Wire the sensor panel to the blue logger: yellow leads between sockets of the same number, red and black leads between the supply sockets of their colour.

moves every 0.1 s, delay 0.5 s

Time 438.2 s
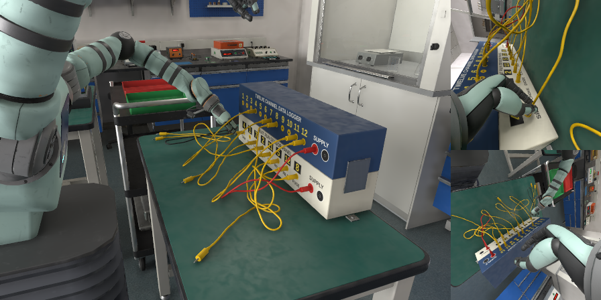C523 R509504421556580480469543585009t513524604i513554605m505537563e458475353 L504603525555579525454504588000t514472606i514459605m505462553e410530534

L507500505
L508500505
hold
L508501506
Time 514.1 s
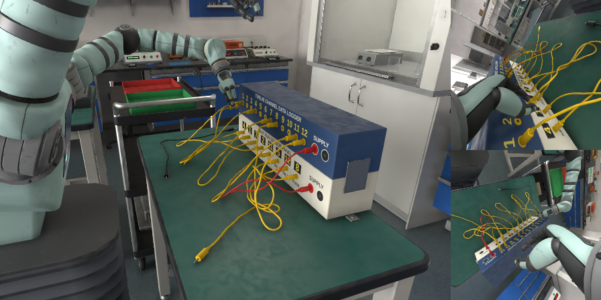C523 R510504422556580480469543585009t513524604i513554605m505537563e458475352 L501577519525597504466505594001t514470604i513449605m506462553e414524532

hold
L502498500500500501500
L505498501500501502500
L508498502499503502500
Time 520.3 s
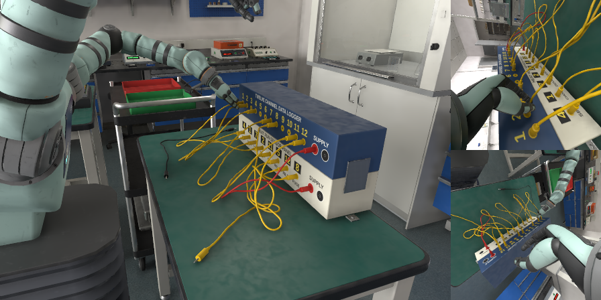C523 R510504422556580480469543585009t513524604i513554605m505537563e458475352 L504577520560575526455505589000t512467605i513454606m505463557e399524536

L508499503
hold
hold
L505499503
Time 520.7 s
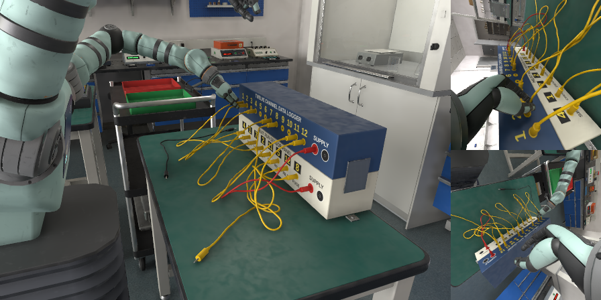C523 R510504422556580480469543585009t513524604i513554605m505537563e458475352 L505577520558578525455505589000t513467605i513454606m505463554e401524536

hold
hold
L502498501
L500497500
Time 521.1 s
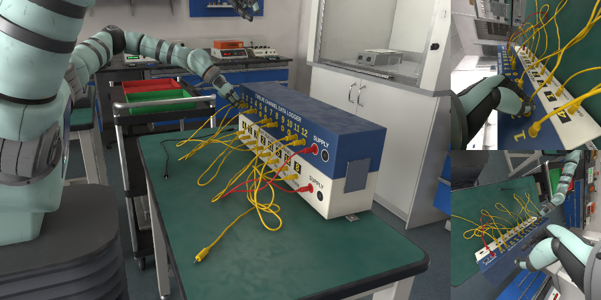C523 R510504421556580480469543585009t513524604i513554605m505537563e458475352 L506577520557578524455505589000t515467605i514455606m505462553e403525535

L498497499
L496497498
L496496498
Lt500489496i502511496m500500499
Lt500492498i501507498
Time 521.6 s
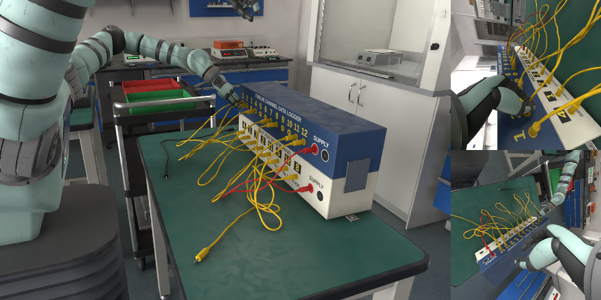C523 R510504422556580480469543585009t513524604i513554605m505537563e458475353 L506577520558578525455505589000t514467605i514456606m505462553e402525535

Lt500491497i501509497m500500501
Lm500500501
R498501496500498501500 Lt500495498i501506498m500500503
R497504494500495501500e510505493 L498497498t500503499i500498499m500501506
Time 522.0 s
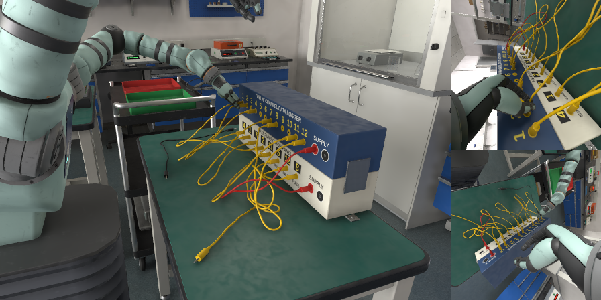C523 R511504422556580479469543585009t513524604i513554605m505537563e458475352 L506577520558578525455505589000t513467605i514455606m505462553e401524536

R496508491501491502500e516509485 Lt500508500i499492499m500501507
R495512489502487503500e519513480 Lt500508500i499492499m500501506
R495515487502484504500e522518478 Li499492499
R496517486502483505500e524521478 L500498498i500497500m500500502
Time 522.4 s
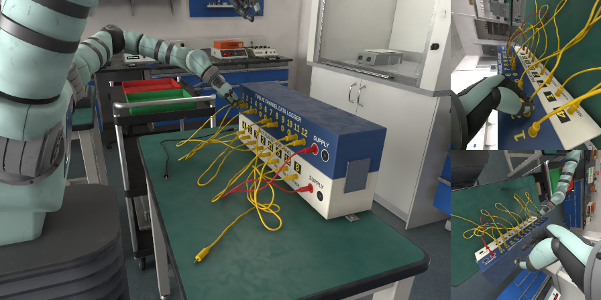C523 R510504422556580480469543585009t513524604i513554605m505537563e458475352 L505577520558578525455505589000t513467605i514455606m505463554e401524536

R496517486502483505500e524523479 L499495498
R495517486502483505500e520522481 L496491497
R494517485502482505500 L492483496
R494516486502482505500 L488476496501500501500
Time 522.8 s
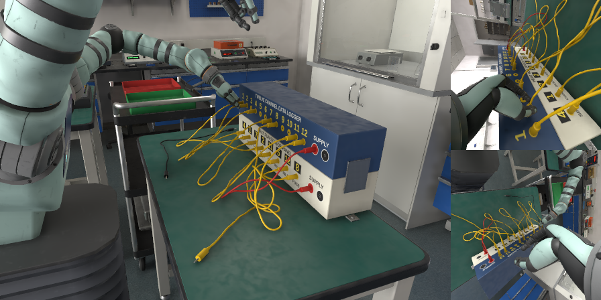C523 R508509419556583490454541579009t513524604i513554605m505537563e463478345 L505577520558578525455505589005t513474605i513448605m505464561e400524535

R494516486502483504500 L484468496503501502500
R495517486502483504500 L482462497505502502500
R495517487501482505500 L479457500507502503500
R495517487501482505500 L477455501508502504500
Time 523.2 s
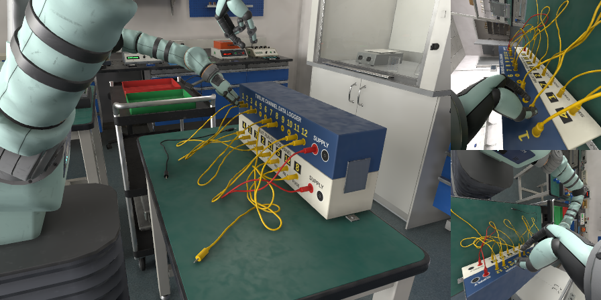C523 R507517414550586507432534565009t513524604i513554605m505537563e472488335 L504574519558578525455505589008t513475605i513446605m505464562e400523535

R496517487502483505500 L474456502509503504500
R496517487502483504500 L471458502509503504500
R495517487502483504500 L468459502509503504500
R495517487502482504500 L466460503509502504500
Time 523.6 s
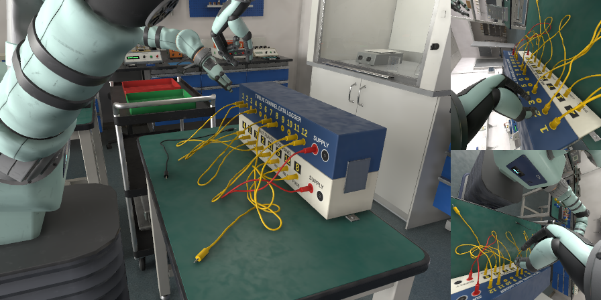C523 R504525408540589522415527545009t513524604i513554605m505537563e475494328 L497560519556577528456499590008t513475605i513446605m505464563e393518535

R495517487502482504500 L466461503509502504500
R496517488501483504500e505506501 L466461503509503504500
R496517488501483505500 L469463502508503504500
R495517488502482505500 L472468502507502503500
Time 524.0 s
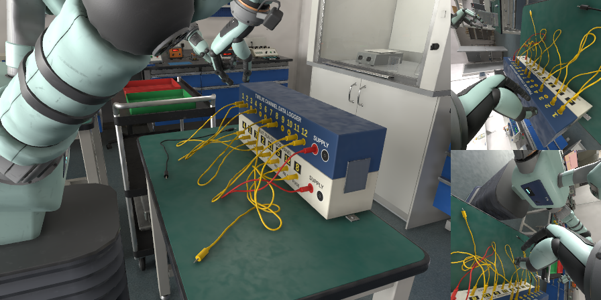C523 R502533403527590534404520521009t513524604i513554605m505537563e478500324 L485542520554576537460484591008t513475605i513446605m505464563e384514533

R495518488502482504500 L479476501506501502500
R496518488502483504500 L487484500504501502500
R496517488502483504500 L493492500
R496517488501482504500
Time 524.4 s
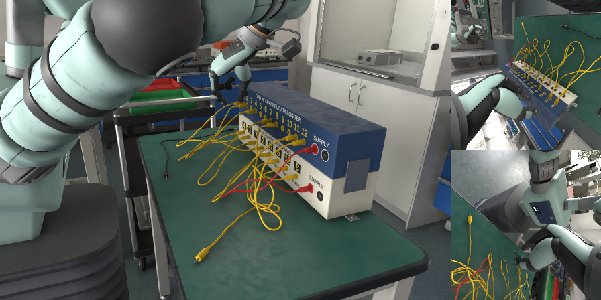C523 R500541398510590542401514495009t513524604i513554605m505537563e480504323 L470525522552573545465471589008t513475605i513446605m505464563e377514533

R496517489501482504500
R495517489502483504500
R495517490502483503500e505502508
R496516491501482503500
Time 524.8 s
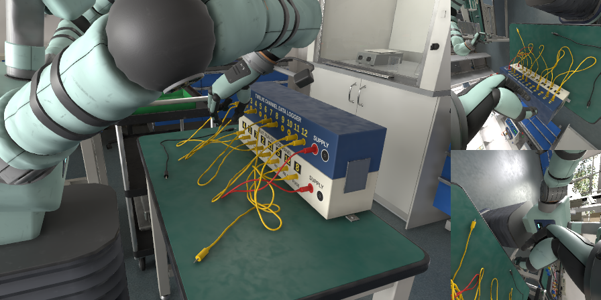C523 R497550393492589546405508469009t513524604i513554605m505537563e483507323 L463516523551571549468463587008t513475605i513446605m505464563e375513532

R496514493500482502500 L499498499
R497514496500482501500
R497514498500482500500
R497513498500482499500
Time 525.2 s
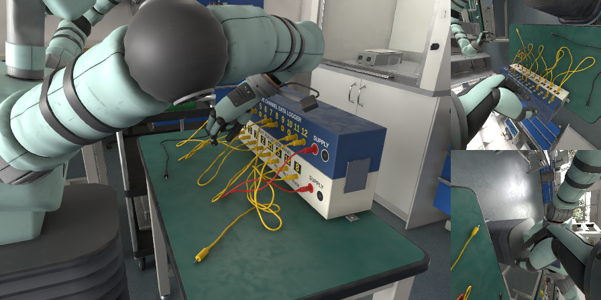C523 R495558389474586544417503445009t513524604i513554605m505537563e486511324 L462516524550571549468463587008t513475605i513446605m505464563e375513532

R497512498500482499500
R497512498500482500500
R497513498500482500500
R497513498500482500500
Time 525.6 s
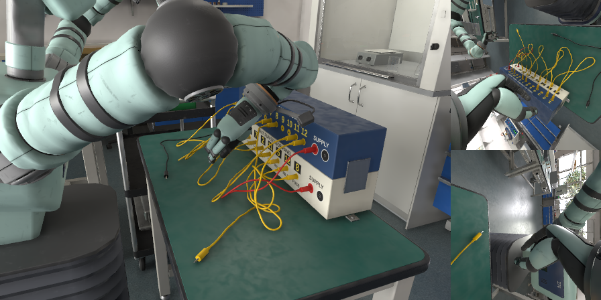C523 R493565386461585535435501424009t513524604i513554605m505537563e488511329 L462516524550571549468463587008t513475605i513446605m505464563e375513532

R497513499500482499500
R497513499501482499500
R497513498501482500500
R497512498500482500500
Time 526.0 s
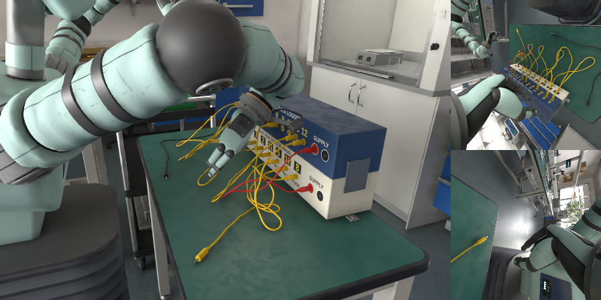C523 R492571385452585523459501409009t513524604i513554605m505537563e490511335 L462516524550571549468463587008t513475605i513446605m505464563e375513532

R496512498500482499500
R496513498500482499500
R496513498500482500500
R497513498500482500500
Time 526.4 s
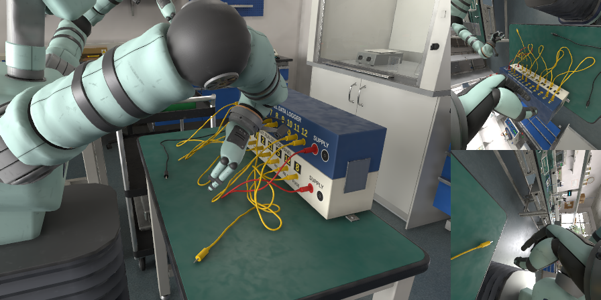C523 R491578385448585509486502401009t513524604i513554605m505537563e492511341 L462516524550571549468463587008t513475605i513446605m505464563e375513532

R497513498500482500500
R496512498501482500500
R496512498501482500500
R496513498500482499500
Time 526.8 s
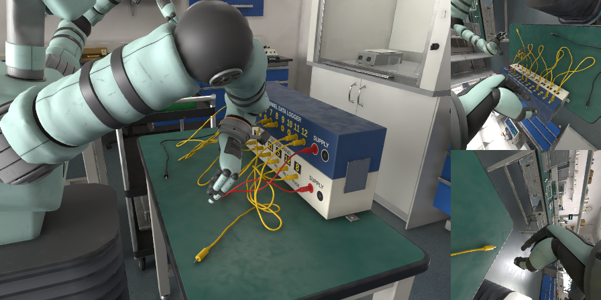C523 R490584384448585494514502401009t513524604i513554605m505537563e493511346 L462516524550571549468463587008t513475605i513446605m505464563e375513532

R496513498500482499500
R496512498501482500500
R496512498501482500500
R496513498500482500500
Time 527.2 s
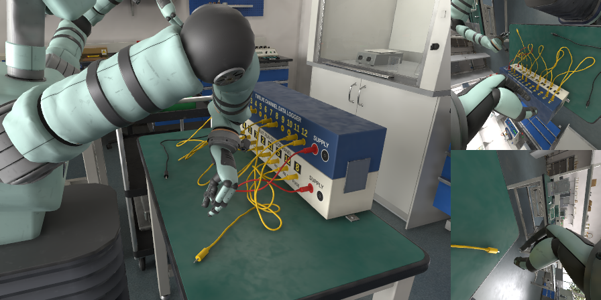C523 R489590383451585480541502409009t513524604i513554605m505537563e494512351 L462516524550571549468463587008t513475605i513446605m505464563e375513532

R496512498500484500500
R496510498500486500500
R497507498500489500500
R498504498501493500500
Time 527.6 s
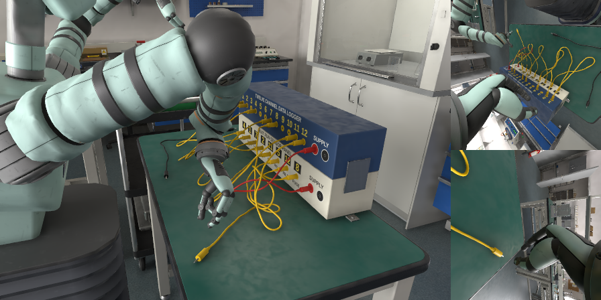C523 R487597382459585467565502424009t513524604i513554605m505537563e494513355 L462516524550571549468463587008t513475605i513446605m505464563e375513532

R499501498
hold
R500499499500500500500
hold
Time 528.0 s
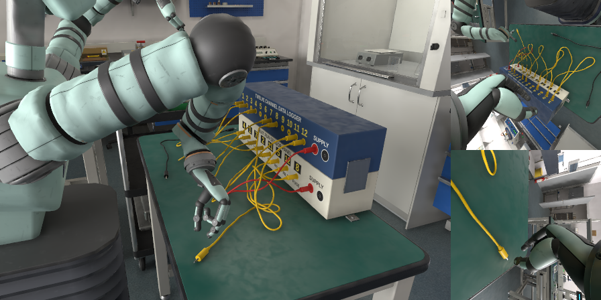C523 R486602382468585458581502441009t513524604i513554605m505537563e495514360 L462516524550571549468463587008t513475605i513446605m505464563e375513532

R499500499
R499503499
R499507499500499500500
R499514499500498500500
R499519499500498500500
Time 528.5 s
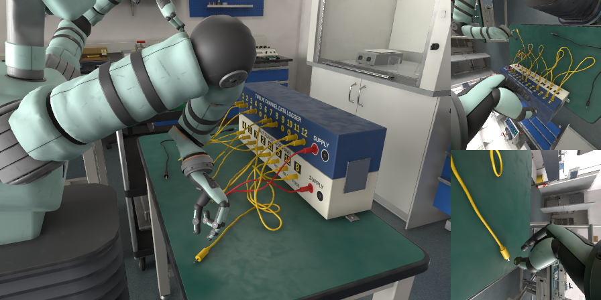C523 R486603381469585457583502445009t513524604i513554605m505537563e495515360 L462516524550571549468463587008t513475605i513446605m505464563e375513532

R499517500
R499514499501499499500
R500509499
R499504499
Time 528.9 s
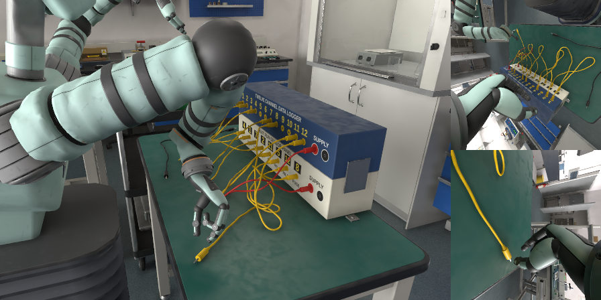C523 R486605381470585457584502445009t513524604i513554605m505537563e496516361 L462516524550571549468463587008t513475605i513446605m505464563e375513532

R499501499500500500500
hold
R500501498i500499500
hold
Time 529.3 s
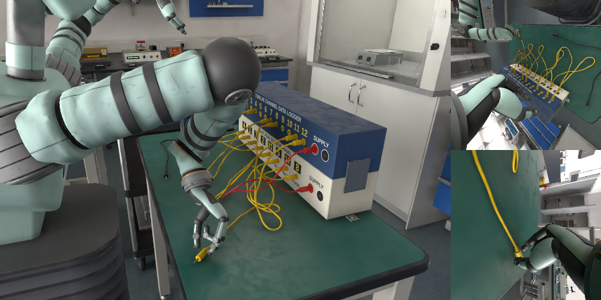C523 R486613382471585456585502447009t513524604i513554605m505537563e497522364 L462516524550571549468463587008t513475605i513446605m505464563e375513532

Rt500502500i500498500
Rt500504500i500496500
Rt500504500
Rt500504500i501495500
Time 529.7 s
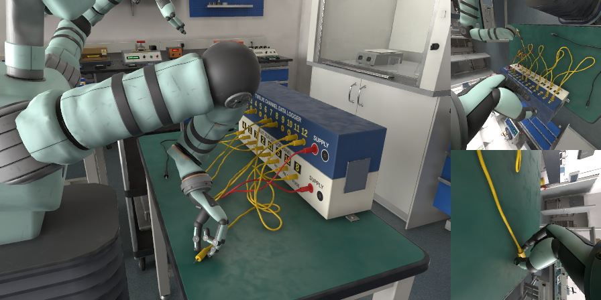C523 R486614382472585456585501447009t513524604i513555605m505537563e498523365 L462516524550571549468463587008t513475605i513446605m505464563e375513532

Rt500504500i501494500
Rt500504500i501493500
Rt500499500i501495499
Rt501505498i502491497m500500499
Rt501512496i502485494m500500497
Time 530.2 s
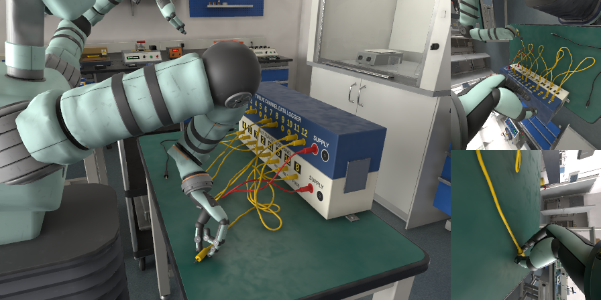C523 R486614382472585456585501447005t513528604i513553606m505537563e498523365 L462516524550571549468463587008t513475605i513446605m505464563e375513532

Rt502516494i504481492
Rm500500497
Rm500500497
Ri500483493
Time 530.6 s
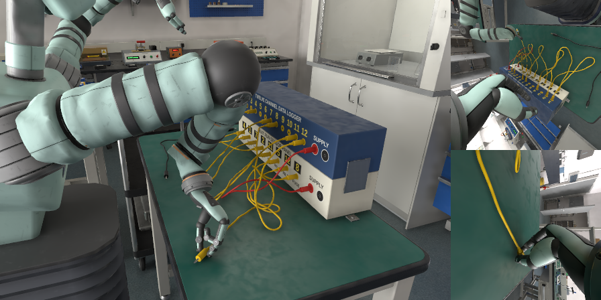C523 R486614382472585456585501447003t513529605i513552607m505537563e498523365 L462516524550571549468463587008t513475605i513446605m505464563e375513532

Rm500500497
hold
hold
R498497498t502516494m500500498
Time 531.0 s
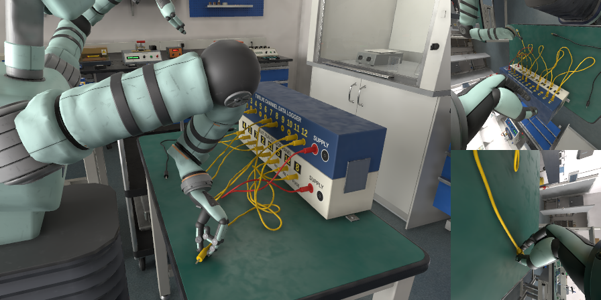C523 R486613381472585456585501447000t513531604i517550606m505537559e498523365 L462516523551571549468463587008t513475605i513446605m505464563e375513532

R498492498
R499484498t501513495i502486495m500500498
R499478499500501500500t501508497i502490497m500500498
R496474502500504500500t501507498i502492497m500501498
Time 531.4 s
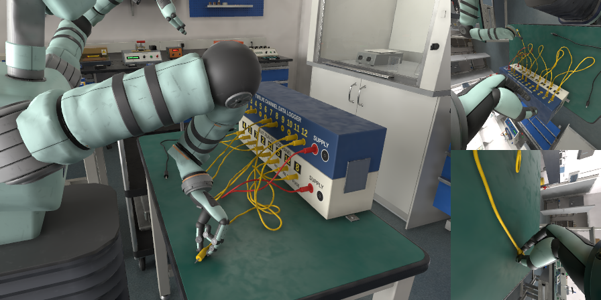C523 R486614382472585456585501447001t512530604i513549605m505537556e498523365 L462516524550571549468463587008t513475605i513446605m505464563e375513532

R493473504500507500500t501509498i502490497
R491476507499511500500t501511497i502489496
R489481510499515500500t501513496i502488496
R488485513499518500500t501514495i502486495
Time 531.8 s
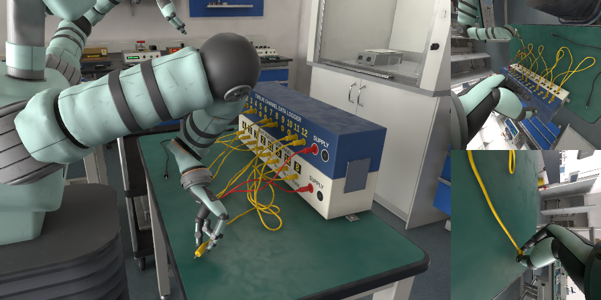C523 R486609381471585456585502447001t511530604i513549605m505537554e497520364 L462516524550571549468463587008t513475605i513446605m505464563e375513532

R488488514500518500500t501512496i501488496
R488489514500518500500t502514495i501486494
R487490513500519500500t502509498i500491497
R487490514500519500500t502507498i500493497
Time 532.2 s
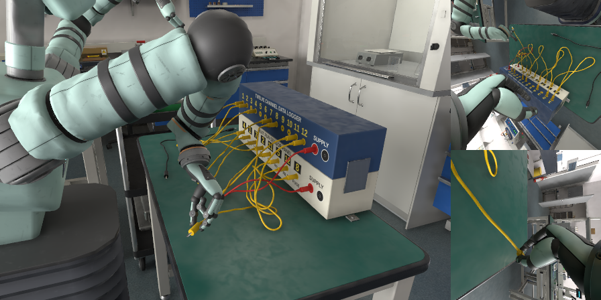C523 R483599385466585460577501436002t511529604i514549605m505538553e494513362 L462516524550571549468463587008t513475605i513446605m505464563e375513532

R488491516500518500500
R488492518499518500500
R488493520499518500500i501492498
R489494521500518500500t502509497i501490497
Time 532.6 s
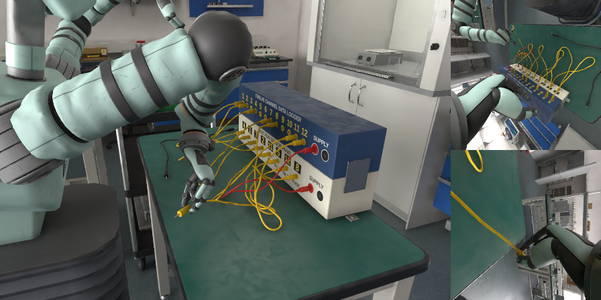C523 R477594392457585471556500417001t509530604i515549606m505538553e494514364 L462516524550571549468463587008t513475605i513446605m505464563e375513532

R490494520500519500500i501491497
R490494520500519500500t502510497i502489496
R489494521500518500500t502512496i502488495
R489494521501518500500t502514495i502487495
